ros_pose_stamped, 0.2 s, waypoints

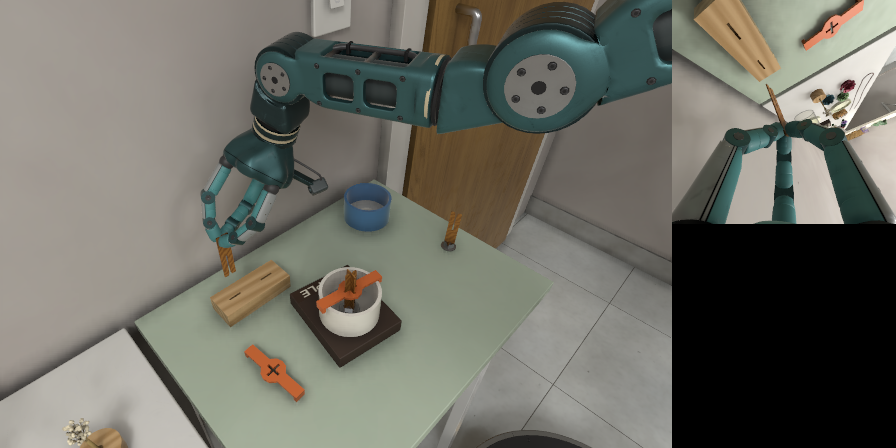R 687 103 156, 22 63 -74, -27 77 58, 0, tips 0 -7 152, 9 5 151, -6 3 152. Camera 350 416 558, 34 -67 -66, -89 -46 1
pose: {position: {x: 0.6872, y: 0.1033, z: 0.1565}, orientation: {x: -0.091, y: 0.929, z: 0.326, w: 0.149}}
gripper: {position: 0.0000}
thumb: {thumb_x: 0.0000, thumb_y: -0.0073, thumb_z: 0.1516}
index: {index_x: 0.0089, index_y: 0.0052, index_z: 0.1514}
middle: {middle_x: -0.0060, middle_y: 0.0034, middle_z: 0.1516}

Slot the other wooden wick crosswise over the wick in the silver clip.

pose: {position: {x: 0.6842, y: 0.1008, z: 0.1574}, orientation: {x: -0.093, y: 0.929, z: 0.327, w: 0.148}}
thumb: {thumb_x: 0.0000, thumb_y: 0.0003, thumb_z: 0.1477}
index: {index_x: -0.0012, index_y: -0.0003, index_z: 0.1456}
middle: {middle_x: 0.0041, middle_y: -0.0020, middle_z: 0.1457}
